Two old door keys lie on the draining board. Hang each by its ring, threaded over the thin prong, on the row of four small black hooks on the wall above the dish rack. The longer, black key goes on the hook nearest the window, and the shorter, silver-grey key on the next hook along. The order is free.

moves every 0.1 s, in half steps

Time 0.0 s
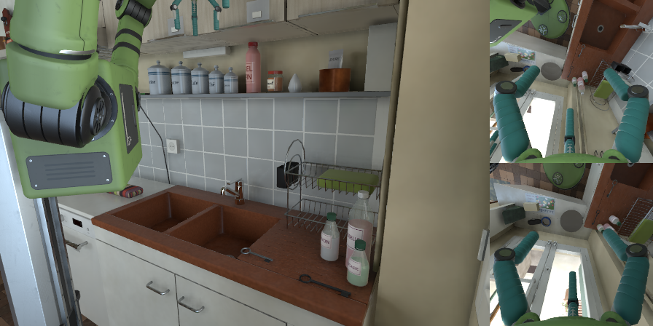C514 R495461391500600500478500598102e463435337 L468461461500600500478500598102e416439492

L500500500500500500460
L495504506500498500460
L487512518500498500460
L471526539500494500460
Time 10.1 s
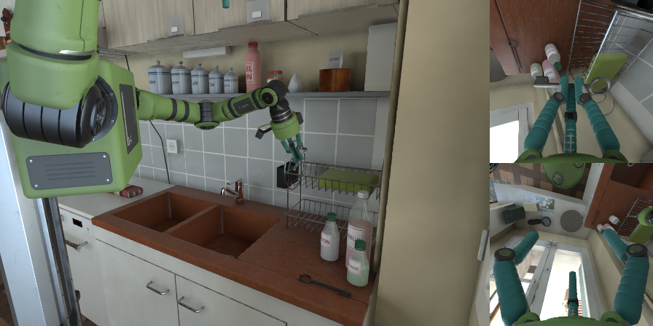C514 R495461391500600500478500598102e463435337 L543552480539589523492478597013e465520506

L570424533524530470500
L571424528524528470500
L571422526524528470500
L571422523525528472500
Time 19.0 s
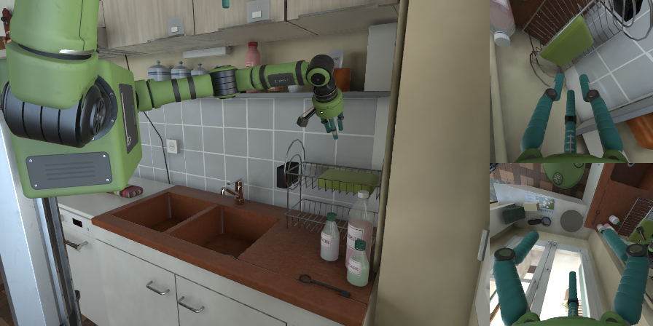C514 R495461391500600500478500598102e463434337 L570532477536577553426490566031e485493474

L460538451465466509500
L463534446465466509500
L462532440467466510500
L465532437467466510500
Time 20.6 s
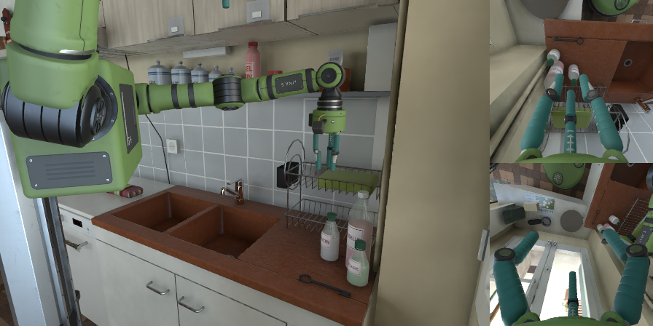C514 R495461391500600500478500598102e463434337 L554549438500600500400500504031e488501460

hold
hold
L500500500
R500504500 L500504500
R500512500e500512500 L500512500e500516497
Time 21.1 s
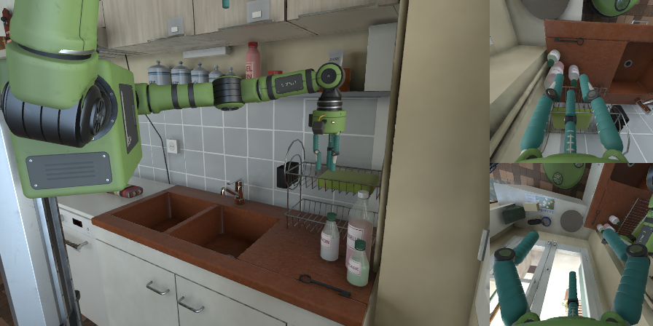C514 R495461391500600500478500598102e463435337 L554550438500600500400500504031e488501461

R500522500e500522500 L500522500e500526497
R500532500e500534503 L500532500e500536497
R500540500e500542503 L500542500e500542497
R500550500e500550500 L500550500e500550500
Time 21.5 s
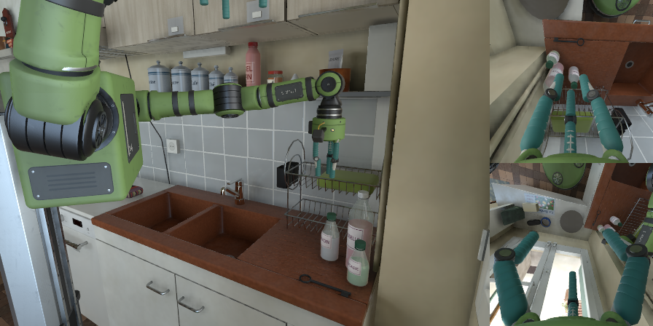C514 R495467391500600500478500598102e463439336 L554555438500600500400500504031e488507460

R500560500e500554497 L500560500e500558500
R500566500e501556496 L500564500e499560501
R500564500e501556496 L500564500e500560500
R500558500e501556499 L500558500e500556500
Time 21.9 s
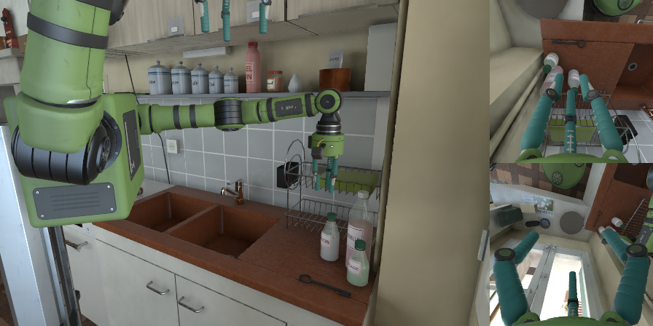C514 R495476391500600500478500598102e463448336 L554565438500600500400500504031e488516460

R500556500e501556499 L500558500e500556500
R500556500e501556499 L500556500e500556500
R500554500e500554500 L500554500e500554500
R500554500e500554500 L500554500e500554500
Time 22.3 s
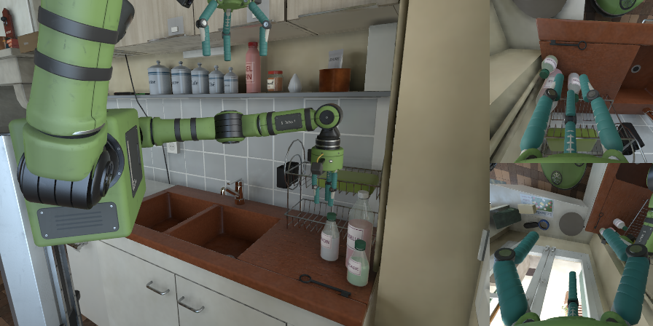C514 R495486391500600500478500598102e463458336 L554575438500600500400500504031e488526460

R500552500e499554501 L500552500e500552500
R500554500e500554500 L500554500e500554500
R500554500e500554500 L500552500e500554500
R500552500e500554500 L500552500e500554500
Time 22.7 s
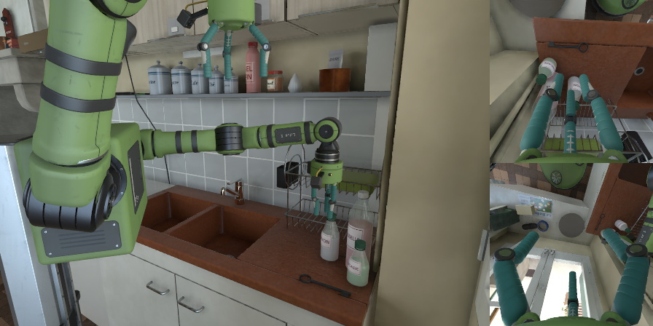C514 R495495391500600500478500598102e463467336 L554584438500600500400500504031e488535461

R500554500e500554500 L500554500e500554500
R500554500e500554500 L500554500e500554500
R500552500e499554501 L500552500e501552499
R500554500e500554500 L500554500e500554500
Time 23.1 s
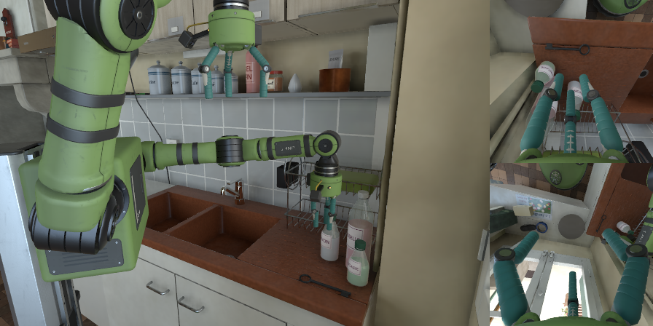C514 R495504391500600500478500598102e463476336 L554593438500600500400500504031e488544461

R500552500e499554501 L500552500e501552499
R500554500e500554500 L500554500e500554500
R500554500e500554500 L500554500e500554500
R500556500e500554500 L500556500e500556500
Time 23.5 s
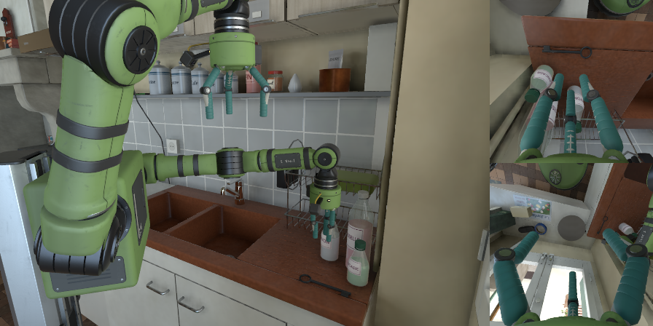C514 R495512391500600500478500598102e463485336 L554601438500600500400500504031e488553461

R500554500e500554500 L500556500e500556500
R500552500e500554500 L500554500e500554500
R500552500e500554500 L500552500e500552500
R500554500e500554500 L500552500e500552500
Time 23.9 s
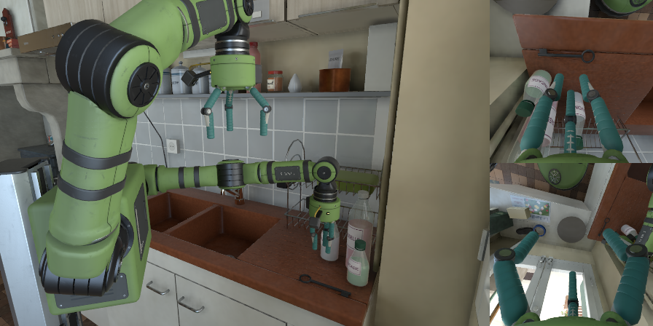C514 R495522391500600500478500598102e463494336 L554611438500600500400500504031e488562461

R500554500e500554500 L500552500e500552500
R500554500e500554500 L500554500e500554500
R500552500e500554500 L500552500e500554500
R500550500e500554503 L500550500e501552499
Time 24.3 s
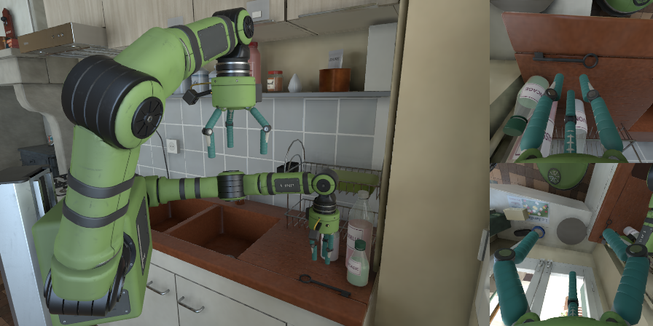C514 R495531391500600500478500598102e463503336 L554620438500600500400500504031e488571461

R500544500e500554506 L500546500e500550497
R500536500e499546507 L500536500e500542497
R500526500e499534504 L500526500e500530497
R500516500e499518501 L500516500
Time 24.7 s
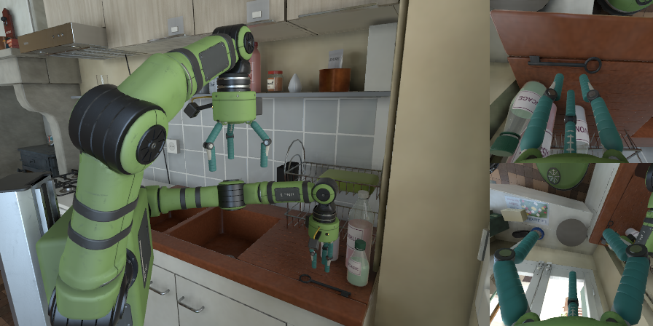C514 R495537391500600500478500598102e463511337 L554626438500600500400500504031e488578460

hold
R500504500
hold
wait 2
L497512495500500500510
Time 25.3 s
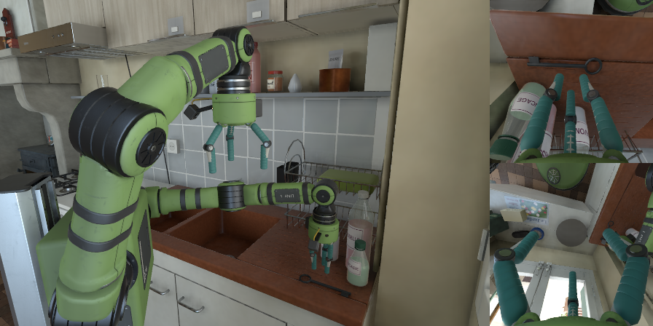C514 R495538391500600500478500598102e463511337 L554626438500600500400500504031e488579460

L495524488
L493542481
L495552479
L496552483
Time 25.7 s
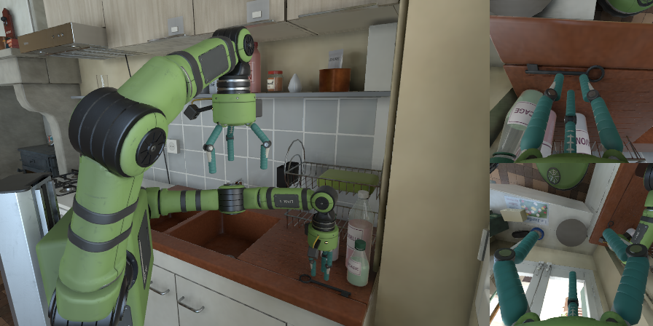C514 R495538391500600500478500598102e463511337 L553632436500600500400500504031e488582461

L497546492
L500532497
L500522500
hold
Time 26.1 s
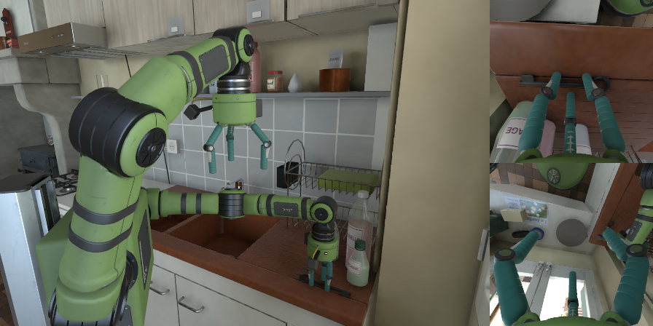C514 R495538391500600500478500598102e463511337 L553638435500600500400500504041e488586461

hold
hold
L500506500
hold
L500508500
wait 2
L500506500500500500490
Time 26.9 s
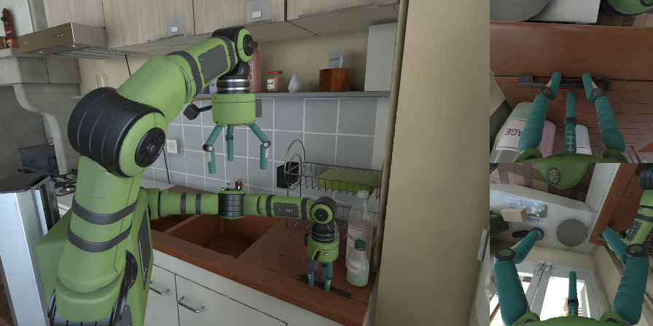C514 R495538391500600500478500598102e463511337 L553638435500600500400500504041e488586460

L500504500500500500490
L500502500500500500490
L501502499500500500468
hold
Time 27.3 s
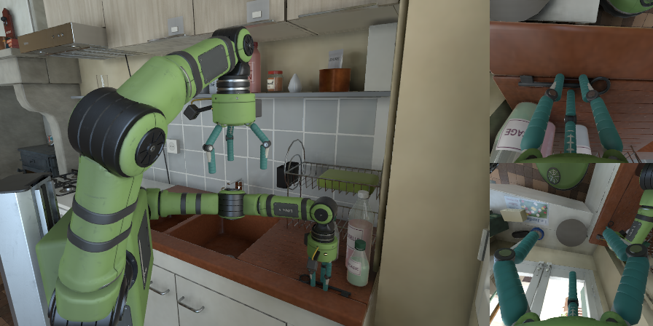C514 R495538391500600500478500598102e463511337 L553638434500600500400500504023e488586460

hold
L500494500
L500486500
L500472500
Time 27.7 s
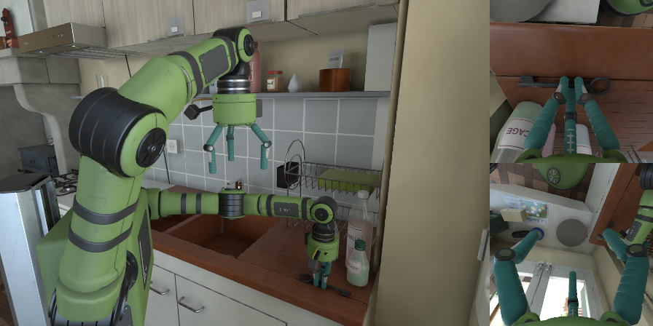C514 R495538391500600500478500598102e463511337 L553637434500600500400500504013e488585460

L501462501
L500462500
L500470500
L500482500
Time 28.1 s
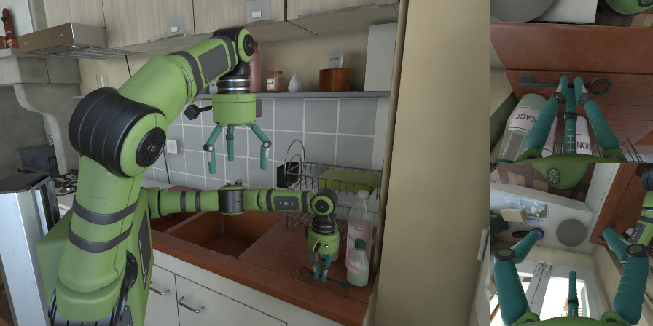C514 R495538391500600500478500598102e463511337 L553632434500600500400500504013e488582460

hold
hold
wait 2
R500496500 L500496500
R500488500e500490500 L500488500e500492503
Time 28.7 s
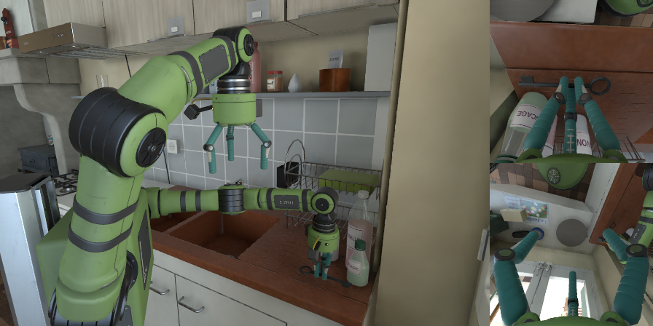C514 R495537391500600500478500598102e463511337 L553631434500600500400500504013e488581460

R500478500e500478500 L500478500e500480503
R500468500e500466500 L500468500e500468503
R499460499e499456499 L499458501e500458503
R500450500e500450500 L500450500e500450503
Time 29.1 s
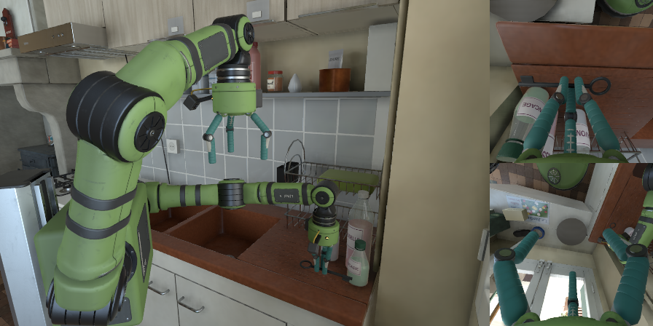C514 R495532391500600500478500598102e463507337 L553625435500600500400500504013e488577460

R500440500e500446503 L500440500e500444500
R500434500e500444506 L500434500e500440500
R500436500e500444506 L500436500e500440500
R499442501e500446503 L500440500e500442500
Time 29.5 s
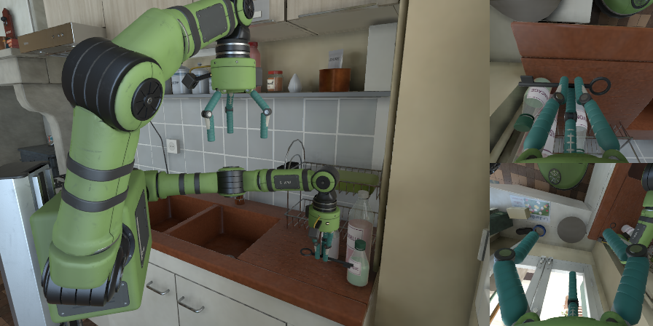C514 R495521391500600500478500598102e463498337 L553614435500600500400500504013e488567460

R499446501e501446501 L499446499e500446500
R500446500e500446500 L500446500e500446500
R500446500e500446500 L500446500e500446500
R500448500e500446500 L500446500e500448500
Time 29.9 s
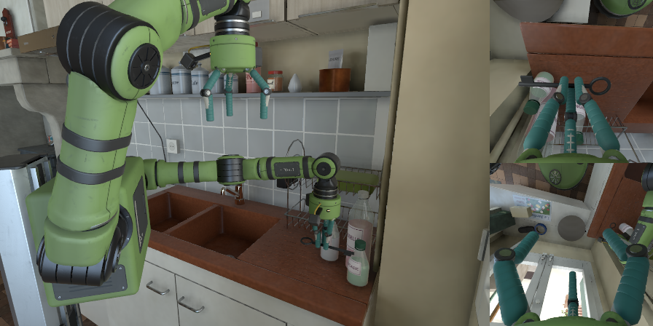C514 R495512391500600500478500598102e463489338 L553605435500600500400500504013e488558460

R500446500e500446500 L500446500e500446500
R500446500e500446500 L500446500e500446500
R500448500e501446499 L500448500e500448500
R500446500e500446500 L500446500e500446500
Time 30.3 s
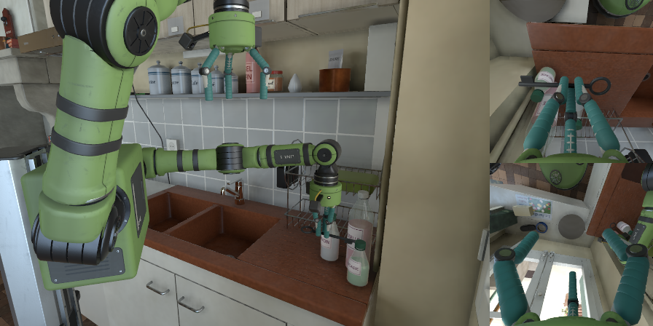C514 R495503391500600500478500598102e463480338 L553596435500600500400500504013e488549460

R500448500e501446499 L500446500e500446500
R500444500e500446500 L500444500e500444500
R500446500e500446500 L500446500e500446500
R500448500e500446500 L500448500e499448501
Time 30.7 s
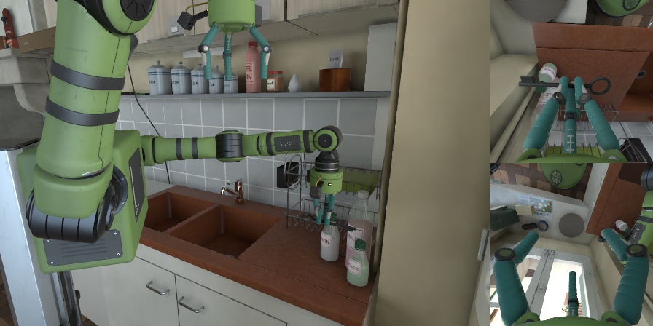C514 R495494391500600500478500598102e463471338 L553587435500600500400500504013e488540460

R500446500e500446500 L500446500e500446500
R500448500e499446499 L500448500e499446501
R500446500e500446500 L500446500e499446501
R500446500e500446500 L500446500e500446500
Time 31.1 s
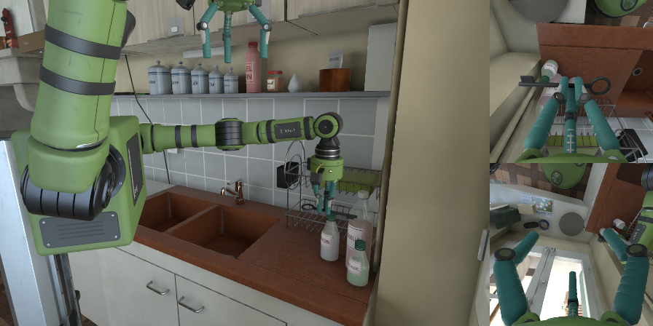C514 R495486391500600500478500598102e463462338 L553580435500600500400500504013e488531460

R500446500e500446500 L500446500e500446500
R500448500e500446500 L500448500e500448500
R500448500e500446500 L500446500e500446500
R500446500e500446500 L500446500e500446500
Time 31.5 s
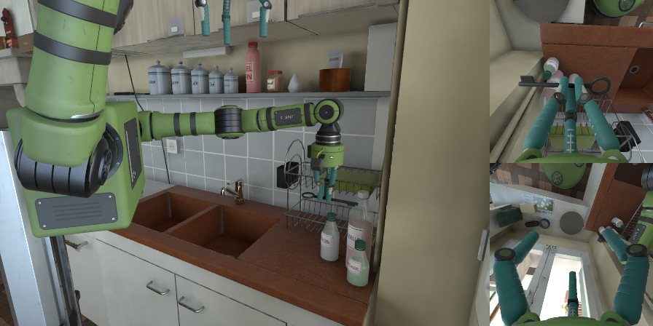C514 R495476391500600500478500598102e463453338 L553570435500600500400500504013e488522460

R500444500e500446500 L500444500e500446500
R500446500e500446500 L499446499e500446500
R500446500e500446500 L499446499e500446500
R500450500e500446497 L500450500e499448501
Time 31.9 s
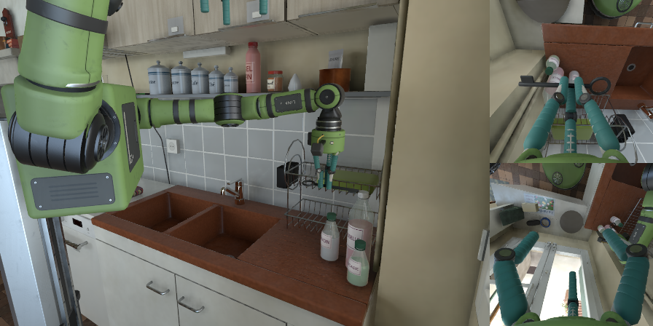C514 R495468391500600500478500598102e463444338 L553562434500600500400500504013e488513460

R500456500e500446494 L500454500e500450503
R500464500e500452492 L500464500e500458503
R500474500e500466494 L500474500e500470503
R499484499e500480497
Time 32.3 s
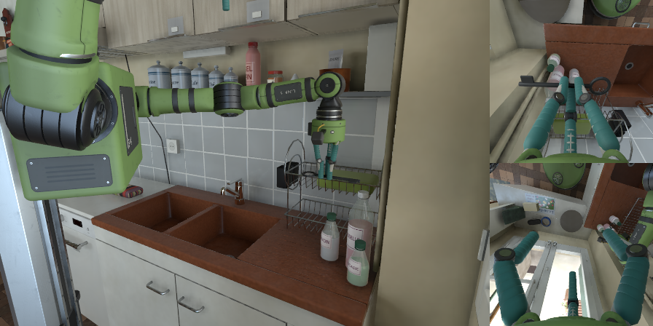C514 R495462391500600500478500598102e463436337 L553555434500600500400500504013e488506460

hold
hold
hold
L492492500496496502500
L480482501492490503500
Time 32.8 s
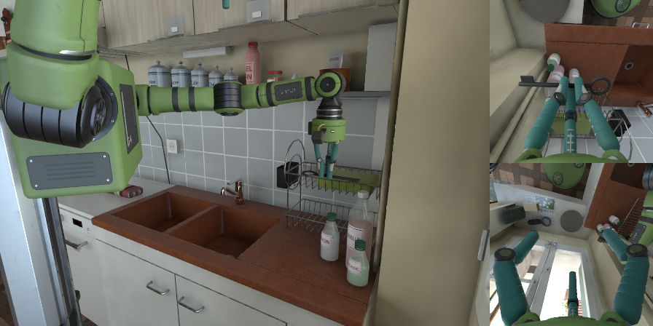C514 R495461391500600500478500598102e463435336 L553554434500600500400500504013e488505461

L459470504483480507500
L442460505478474510500
L435456504474468514500
L438456498470464516500
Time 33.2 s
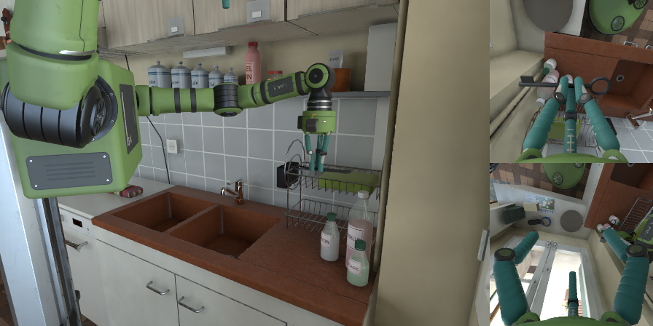C514 R495461390500600500478500598102e463435336 L547550435497600491400497493013e486507473

L446462489468462517500
R501500499 L455464481468462517500
L462466477470464516500
L470464476470464516500
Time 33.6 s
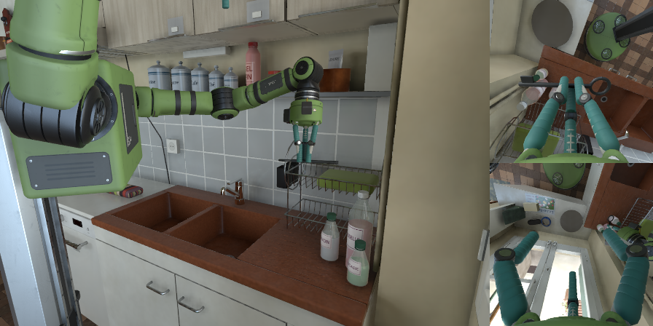C514 R495461391500600500478500598102e463435336 L537543432493595470406484472013e483510482

L479462476468464515500
L487460475468462515500
L493458475468462515500
L499458475468462515500
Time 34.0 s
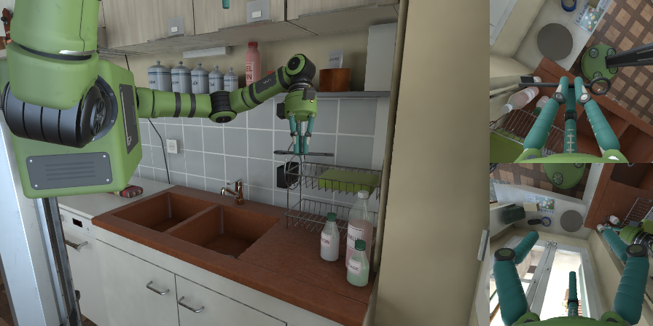C514 R495461391500600500478500598102e463435336 L534536428494587452415470456013e481513486

L501456474468464515500
L504454474468464515500
L510452480468464515500
L519450485468462515500
